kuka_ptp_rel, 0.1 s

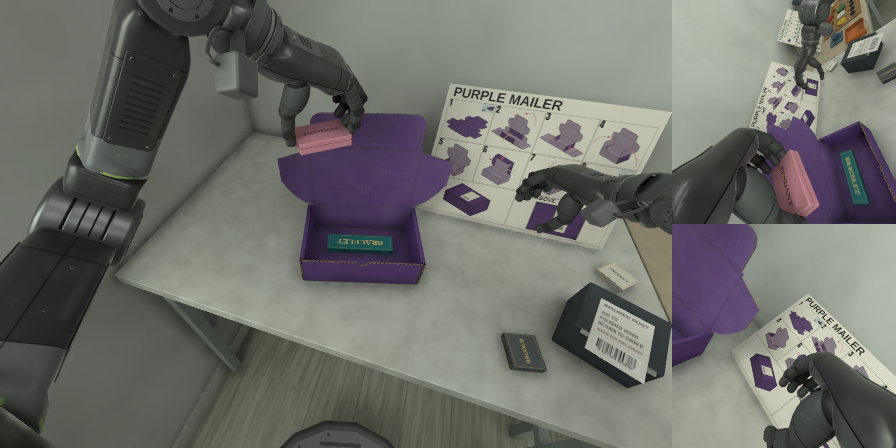R joints 89 82 -86 116 65 -41 30, 503 -340 160, 25 7 -97, 93 25 26, 51, tips 15 14 124, 21 80 126, 4 80 126, -13 80 122, -27 83 109. L joints 80 20 -35 106 69 -99 -5, 475 40 329, 28 1 -96, -37 93 -9, 69, tips 13 -1 124, 21 -85 125, 4 -85 125, -12 -79 122, -28 -82 109. Torso joints 257. Base. Head 3 44. Camera 109 2 544, 67 4 -74, 5 -100 -1

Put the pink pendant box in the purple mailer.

R: GRIP(51.3)
L: PTP_REL {A1 -3.10, A2 0.50, A3 -0.71, A4 1.87, A5 -0.52, A6 1.65, A7 -0.93}
L: GRIP(54.4)
